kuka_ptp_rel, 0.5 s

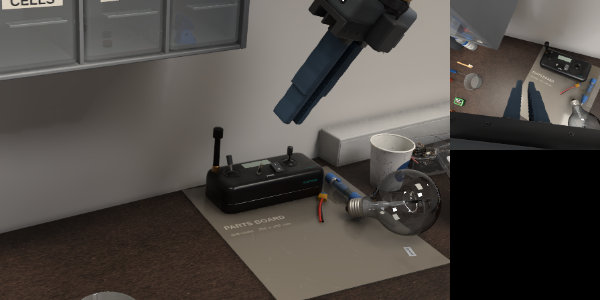R joints 7 2 118 32 46 -37, 619 35 951, 34 34 -88, 23 -94 -27, 13. Torso joints 468. Camera -12 565 1271, 75 -52 -42, -54 -84 6

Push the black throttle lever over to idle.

PTP_REL {A1 -2.93, A2 5.91, A3 -5.72, A4 -12.16, A5 -5.83, A6 -32.79}
GRIP(0.0)
